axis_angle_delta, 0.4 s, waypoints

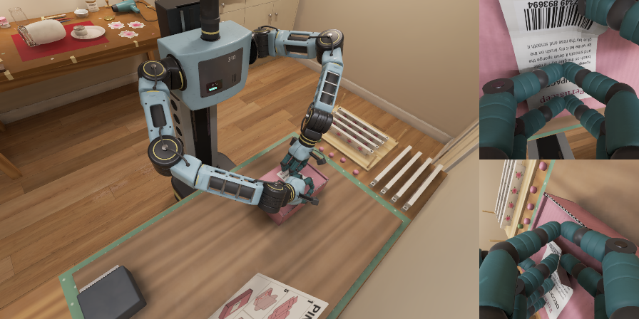R 583 3 117, 5 85 -53, 40 -50 -77, 0, tips 19 -5 131, 19 8 131, -19 8 131, -19 -5 131. L 494 26 95, 0 -29 -96, -3 -96 29, 0, tips 19 9 130, 19 -4 127, -19 -1 127, -19 11 130. Base. Camera 741 -487 782, -45 45 -77, 65 76 6

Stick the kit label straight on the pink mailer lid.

right position: 0.1 -0.1 0.0; rotation: 0.61 0.79 -0.10 0.1; gripper: 0.7; thumb: 0.0 -0.9 0.0; index: 0.0 0.6 0.0; middle: 0.0 0.4 0.0; ring: 0.0 -0.5 0.0
left position: 0.0 -0.1 -0.8; rotation: 0.23 0.93 -0.28 0.5; thumb: 0.0 -0.2 -0.1; index: 0.0 -0.1 0.2; middle: 0.0 -0.2 0.2; ring: 0.0 -0.5 -0.2
base: 0.0 0.0 -0.1
